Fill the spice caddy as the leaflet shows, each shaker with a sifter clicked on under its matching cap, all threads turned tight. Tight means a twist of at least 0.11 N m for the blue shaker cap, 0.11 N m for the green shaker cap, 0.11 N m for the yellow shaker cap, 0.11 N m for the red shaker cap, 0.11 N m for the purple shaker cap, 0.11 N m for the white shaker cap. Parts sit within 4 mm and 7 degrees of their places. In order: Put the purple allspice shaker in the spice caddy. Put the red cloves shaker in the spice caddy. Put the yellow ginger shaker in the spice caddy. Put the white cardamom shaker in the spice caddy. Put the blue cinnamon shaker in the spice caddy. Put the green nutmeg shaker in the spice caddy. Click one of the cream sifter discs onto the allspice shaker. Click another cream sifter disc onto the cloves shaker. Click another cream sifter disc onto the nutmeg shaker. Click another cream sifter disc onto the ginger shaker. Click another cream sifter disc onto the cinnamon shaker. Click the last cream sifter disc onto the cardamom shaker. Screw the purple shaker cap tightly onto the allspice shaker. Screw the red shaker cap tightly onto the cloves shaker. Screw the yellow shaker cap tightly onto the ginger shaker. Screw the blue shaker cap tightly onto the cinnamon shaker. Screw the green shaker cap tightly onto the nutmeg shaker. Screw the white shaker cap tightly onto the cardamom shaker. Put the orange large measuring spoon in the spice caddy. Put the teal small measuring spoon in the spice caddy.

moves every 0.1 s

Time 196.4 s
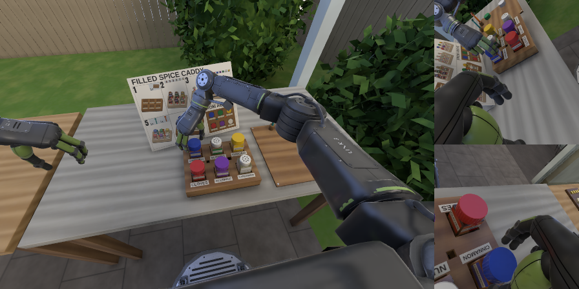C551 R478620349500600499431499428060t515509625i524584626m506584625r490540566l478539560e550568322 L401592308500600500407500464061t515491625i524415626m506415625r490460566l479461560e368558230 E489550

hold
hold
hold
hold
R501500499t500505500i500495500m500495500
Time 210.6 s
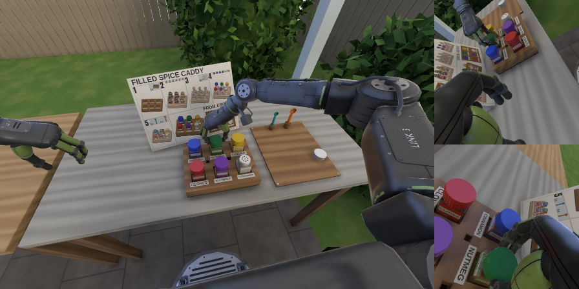C551 R498620353501600500400501503043t515515624i524573625m506573625r490543556l478542551e583554318 L401592309500600500407500464061t515491625i524415626m506415625r490460566l479461560e367558231 E489550

R501501499501535500500e505468496
R502501499500530500500
R502501500500527500500
R502501499500526500500t502510499i499496500r500500499e496484499
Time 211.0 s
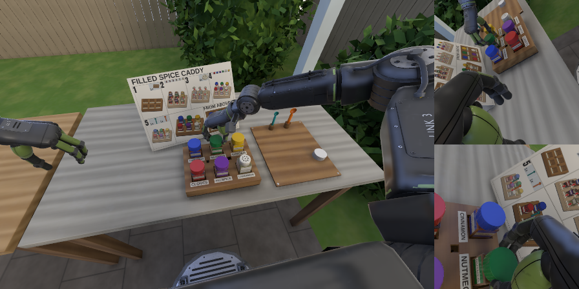C551 R498620354501600500411501545043t514515624i524573625m506573625r490543556l478542551e584540316 L401592309500600500407500464061t515491625i524415626m506415625r490460566l479461560e368558231 E489550

R502501498500527500500e501502500
R502501499501528500500
R502501499501529500500
R502501499501535500500
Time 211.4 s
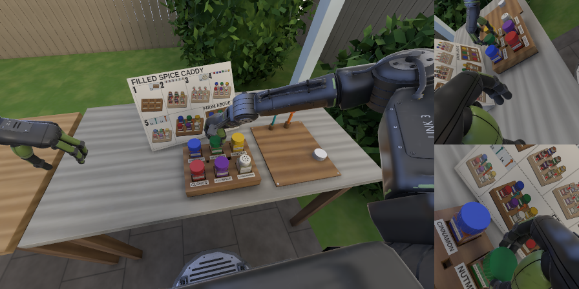C551 R499620353501600500436500577043t515516624i524574625m506573625r490543556l478542551e583541316 L401592309500600500407500464061t515491625i524415626m506415625r490460566l479461560e368558231 E489550

R502501499500543500500
R502501499500549500500e471508511
R502501499501551500500
R502500499501551499500e458507511
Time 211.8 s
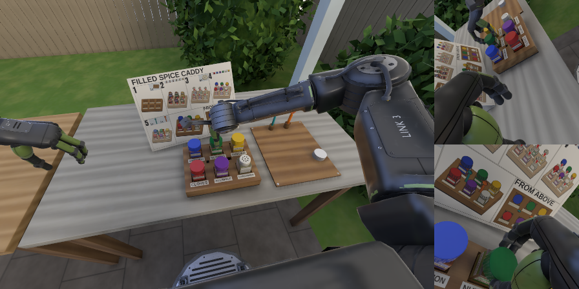C551 R499620353500600500502500600043t515516624i524574625m506573625r490543556l478542551e573545320 L401593309500600500407500464061t515491625i524415626m506415625r490460566l479461560e368558231 E489550

R502500499501551499500
R502500499501548499500e458508506
R502500498501544499500
R502500498500531500500
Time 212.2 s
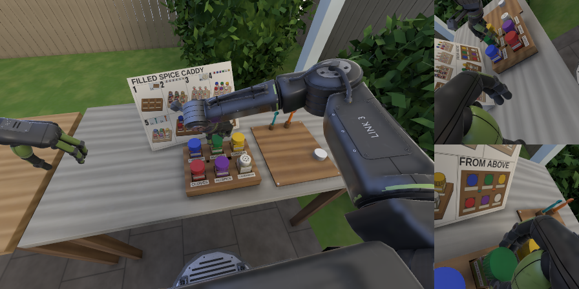C551 R499620353500600501563499578043t515516624i524574626m506573625r490543556l478542551e557548323 L401592309500600500407500464061t515491625i524415626m506415626r490460566l479461560e368558231 E489550

R502500499500514500500
hold
hold
Rt502509499
R501499499t501504500i499498500m500498500
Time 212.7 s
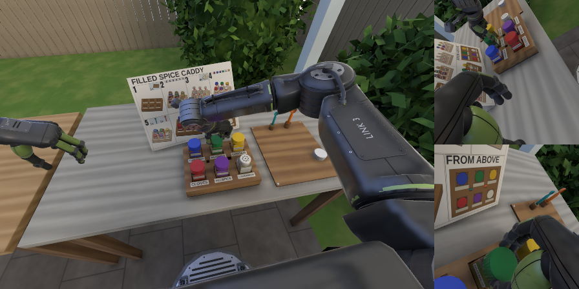C551 R500620353500600500568500573043t515516624i524574626m506573625r490543556l478542551e555549323 L401592309500600500407500464061t515491625i524415626m506415626r490460566l479461560e368558231 E489550

R501499499500501500500t499500500i500501500m500501500
Rt500497500i500502500m500502500
R501499499500499500500t500496500i500504500m500504500
R501499499500492500500t500491500i500511500m500511500r500498502l500499502
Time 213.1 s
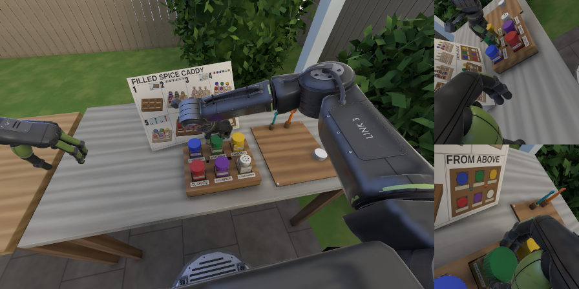C551 R499620353500600500567500574050t515512624i524577626m506576626r490543556l478542551e555550323 L401592309500600500407500464061t515491625i524415626m506415625r490460566l479461560e368558231 E489550

R501498500500483500500t500495500i500509500r500499504l500499503
R501498500500468500500t500498500m500506500r500497505l501498506e523490498
R501499500500454500500i500501500r500499506l500500504
R501500499499448500500t501501500l500499502e542490493
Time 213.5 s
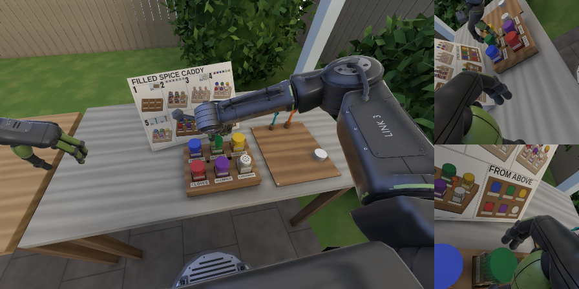C551 R499620353501600500520500598061t514509624i524585626m506584626r490540562l478540556e565546322 L402592309500600500407500464061t515491625i524415626m506415626r490460566l479461560e368558231 E489550

R501499499499447501500r500500504l500500502
R500499499499446501500e540495489
R500499499500448501500r500500502
R500499499500456501500l500500502e520489491
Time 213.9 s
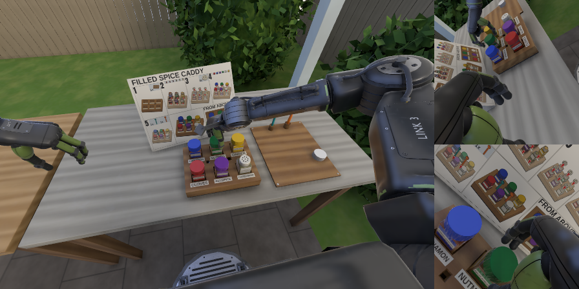C551 R499621353501600500446501584061t515509624i524585626m506584626r490540565l478540558e581544318 L401593309500600500407500464061t515491625i524415626m506415626r490460566l479461560e368558230 E489550

R501499499500464501500r500500501
R501498499499469501500
R501498499499471501500l501499501
R501499500500473501500
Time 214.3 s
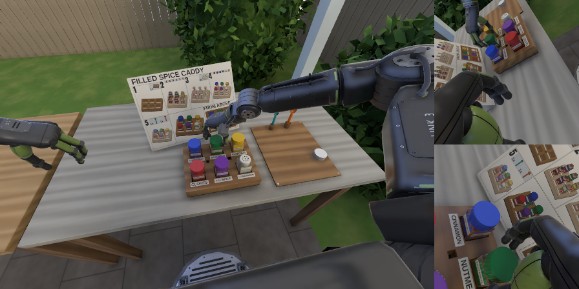C551 R499620353501600499414501552061t515509624i524585626m506584626r490540566l479539560e584540316 L401592309500600500407500464061t515491625i524415626m506415625r490460566l479461560e368558231 E489550

R501499500501474500500e506522501
R500499499500473500500e508535501
R501500498500470500500e504542502
R501499498500464501500e496547502
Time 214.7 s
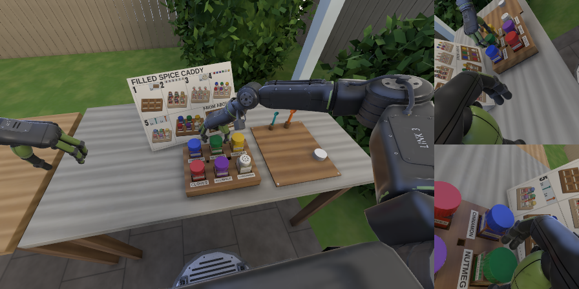C551 R498620353501600500401501512061t515509624i524585626m506584626r490540566l479539560e586552316 L401592309500600500407500464061t515491625i524415626m506415625r490460566l479461560e368558231 E489550

R502499498500460501500
R501499498500455500500
R500499498500449500500
R500499499500446500500
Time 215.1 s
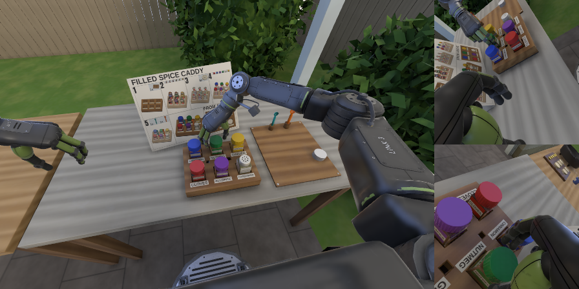C551 R499620353500600500416500446061t515509624i524585626m506584626r490540566l479539560e575564319 L401593308500600500407500464061t515491625i524415626m506415626r490460566l479461560e368558230 E489550

R501498499500448500500
R501498498500464500500
R502498499500485500500
hold
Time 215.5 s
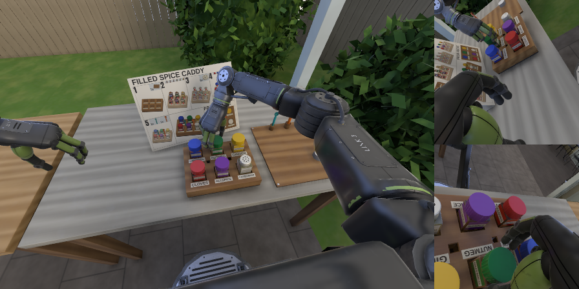C551 R499620352500600499445499416061t515509624i524585626m506584626r490540566l479539560e561565322 L402593308500600500407500464061t515491625i524415626m506415625r490460566l479461560e368558230 E489550

R503499499
hold
Rt500504500i500497500m500496500
Rt500505500i500496500m500495500
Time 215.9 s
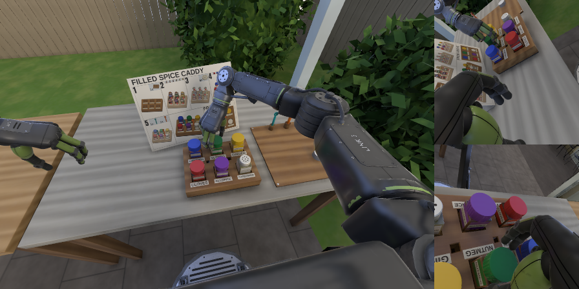C551 R499620352500600500445500416058t515511624i524583626m506582626r490540566l479539560e560565322 L401593308500600500407500464061t515491625i524415626m506415625r490460566l479461560e368558230 E489550

R501500499t500505500m500495500
Rt500505500i500495500m500495500
Rt500504500i500495500m500494500
Rt500499500i500494500m500494500
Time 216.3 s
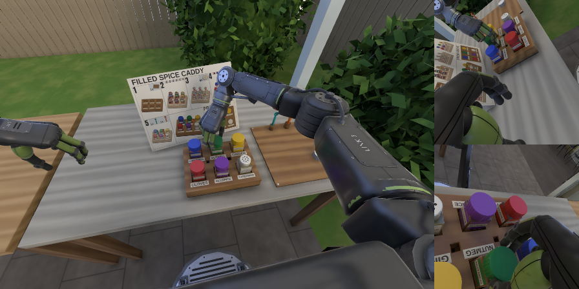C551 R499621352500600500445500416047t515515624i524577626m506576626r490540566l479539560e560565322 L401593308500600500407500464061t515491625i524415626m506415626r490460566l479461560e368558230 E489550

Ri500494500m500494500
Ri500494500m500500499
Ri500494499
R501500500501512500500t500501500i500498499m500499499e512498499
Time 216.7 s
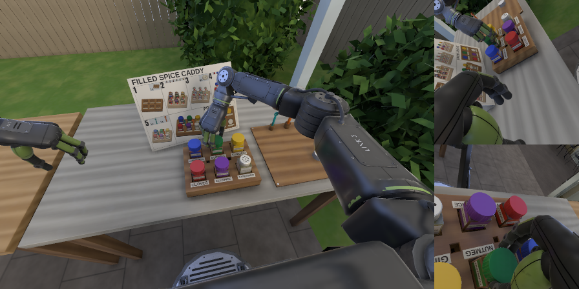C551 R499621352500600500444500417046t515512624i524572626m506575625r490540566l479539560e560565322 L401593308500600500407500464061t515491625i524415626m506415626r490460566l479461560e368558230 E489550

R501500500501528500500t500508499i499497499m500495499r500500499l500500499
R502500500500542500500t501514499i499494499m500492499r500500497l500500498
R502500500500550500500t501519497i498490498m500491498l501500497e547496489
R502499499500551500500r500500497
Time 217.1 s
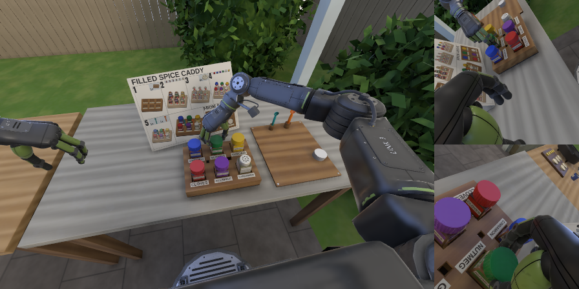C551 R499621353501600500406501467042t515515624i524572625m506572625r490540563l479539557e576564319 L401592308500600500407500464061t515491625i524415626m506415625r490460566l479461560e368558230 E489550

R501499499501549500500i498489498m500490498r500500497l501501497e534477490
R500499500501544500500i499489498r500500497e521464494
R501499500501536501500t502517498r500500497l500500498e508460497
R502500499501530501500i499490498r500500497l500500498
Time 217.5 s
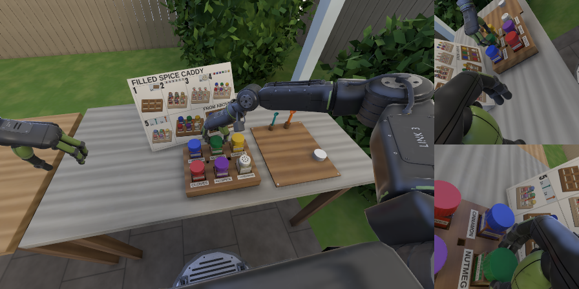C551 R498621353501600501403500525042t514515624i524571625m506571625r491540560l479539555e586551316 L401593309500600500407500464061t515491625i524415626m506415625r490460566l479461560e368558230 E489550

R502500499500528500500t502515498i499492498m500493497l500500498
R502500499500528500500t502513499i499493499m500494498r500501497l500501498
R502500499500528500500t502514498m500493498l500501498
R502500499500528500500t502516498i498491498m500492498
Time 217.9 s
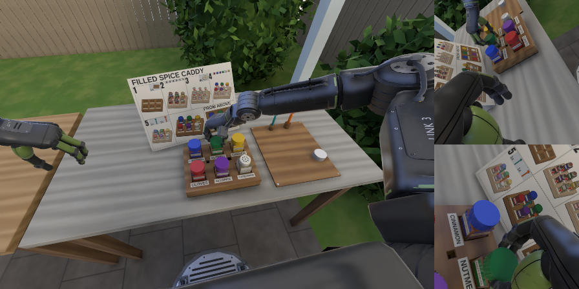C551 R499621353501600500421500561042t515515624i525571626m506572625r491541557l479540552e585543316 L401593309500600500407500464061t515491625i524415626m506415625r490460566l479461560e368558231 E489550

R502500499500529500500t503518497m500491497r499501499l500501499
R502500499500535500500
R501500499500544500500i498490498r499502499l500501499e478508509
R501499499500551500500
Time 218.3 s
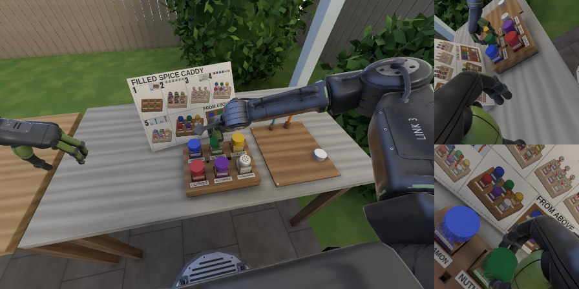C551 R499621353500600500466500594042t515515624i524571625m506572625r490542556l478541551e581545318 L401592308500600500407500464061t515491625i524415626m506415625r490460566l479461560e367558230 E489550

R501499499501554500500e457507513
R501499499501555499500
R501499499500555499500e451508509
R501499498500550500500
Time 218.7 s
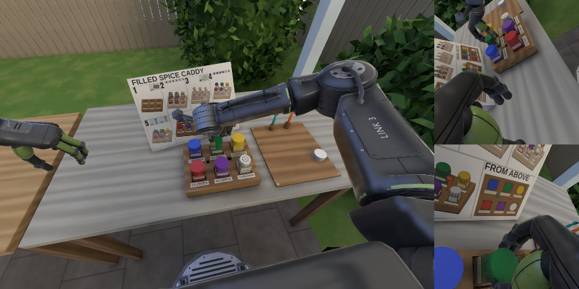C551 R499621353500600501543500590042t512515624i524571625m506572625r490543556l478542551e564548322 L401593308500600500407500464061t515491625i524415626m506415625r490460566l479461560e368558230 E489550

R501499498500539500500
R501499497500525499500t508517498
R502499497499512499500t512517498m499489497
R501499498499504500500
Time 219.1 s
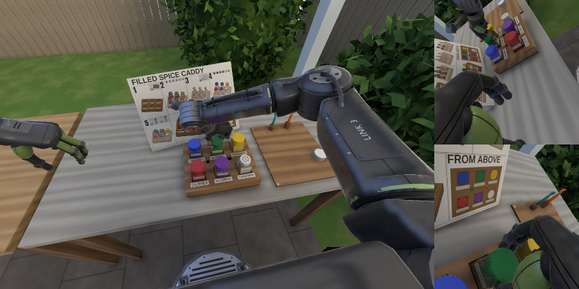C551 R500621353501600501568499574041t508516624i524571626m507572625r490543556l478542551e555551323 L401593308500600500407500464061t515491625i524415626m506415626r490460566l479461560e368558230 E489550

Rt514517498
hold
Rt507509500i499495499m499495499
R500498499t499500500i500499500m500499500
Rt500498500i500502500m500502500
R500498498t500496500i500504500m500504500
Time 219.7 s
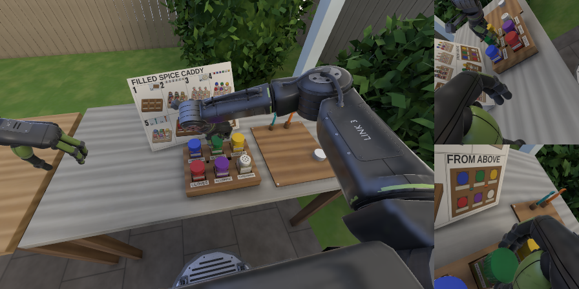C551 R499621353501600500568499573044t507514624i525572626m506574626r490543556l478542551e555552323 L401593308500600500407500464061t515491625i524415626m506415625r490460566l479461560e368558230 E489550

R500496498t503491500i499514500m500511500r500499502l500499501
R501493499t505487500i499518499m500517499r500497503l501498505
R502488499t505493500i499513499m500512499r500498506l500499504
R502483499t504498501i500505500m500505500r500499504l501498504e501488499
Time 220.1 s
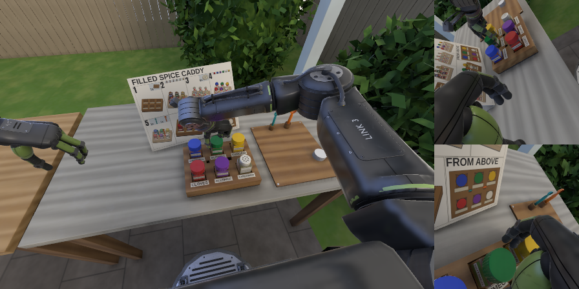C551 R499618353500600500568499573071t512503624i524589625m506589625r490540559l478540554e555550323 L401593308500600500407500464061t515491625i524415626m506415625r490460566l479461560e368558230 E489550

R510483499500497500500l500499504
R526487499500493500500t502501500r500500502l501499504
R542493499500487500500r500500502l500501503
R552500498499481501500r500500502l501500502
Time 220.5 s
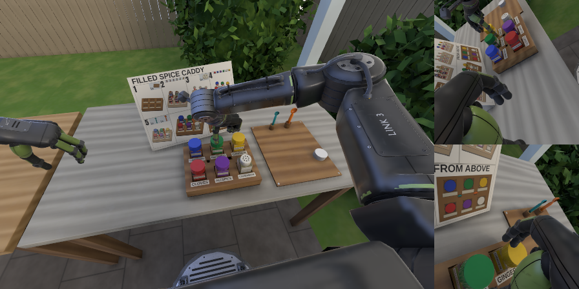C551 R509612353501600501560499580070t515505624i524589626m506589626r490540563l479539559e568545322 L402592308500600500407500464061t515491625i524415626m506415625r490460566l479461560e368558231 E489550

R556503498499477501500r500500502e567495480
R557505497500476500500r500500502e569497472
R555506497500476500500r500500502e566501465
R555507497500477500500e563506458
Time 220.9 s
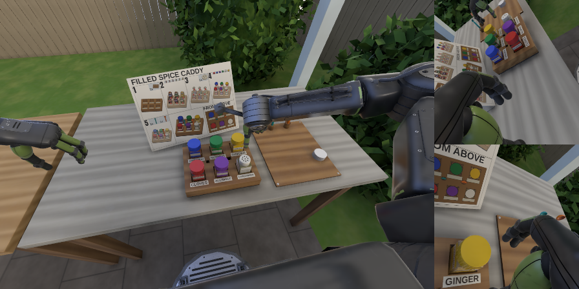C551 R532615352500600500529500596070t515505624i524589626m506589626r490540565l479539560e596544310 L401592309500600500407500464061t515491625i524415626m506415625r490460566l479461560e367558230 E489550

R555507497500477501500e559509451
R556508497500477501500
R556509497500477500500
R556508498500476500500
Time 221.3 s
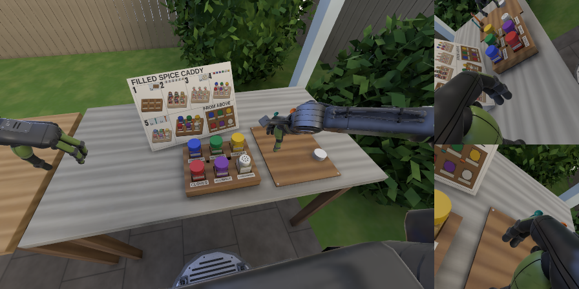C551 R555619352500600500495500600070t515505624i524589626m506589626r490540566l479539560e620549287 L401592309500600500407500464061t515491625i524415626m506415625r490460566l479461560e367558231 E489550

R553508498500477500500
R550508498500478500500
R547508498500479500500
R545508498500480500500
